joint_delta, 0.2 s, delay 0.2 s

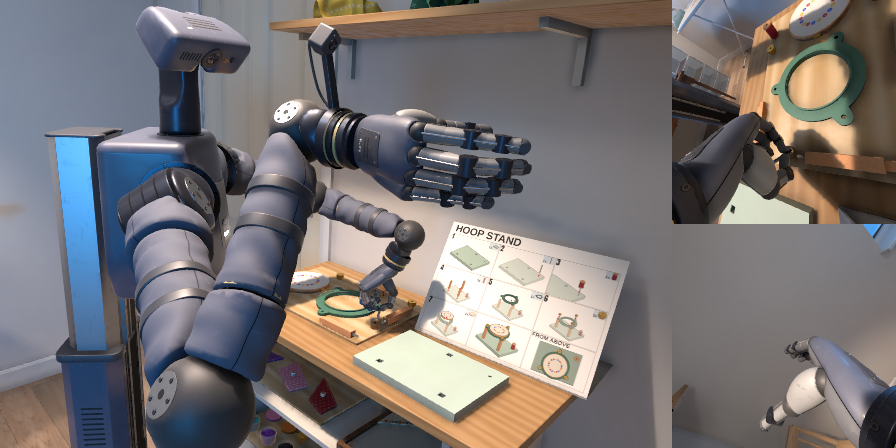R joints 34 66 14 142 14 -108 135, 428 -470 555, 99 -13 0, -13 -99 -7, 96, tips 15 -12 123, 21 106 124, 4 106 125, -13 107 122, -28 104 102. L joints 65 40 -80 87 86 -103 -152, 480 234 46, 18 -12 -98, 93 -29 21, 0, tips 17 -36 106, 19 -53 107, 7 -45 65, -10 -42 58, -21 -41 53. Torso joints 716. Base. Camera 227 -932 600, 11 96 -26, 99 -10 4

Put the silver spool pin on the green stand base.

R497499502501499501500500 L527467453599333564470500t500497499i500503498m500500500r500500500l500500500 T501 B500500500
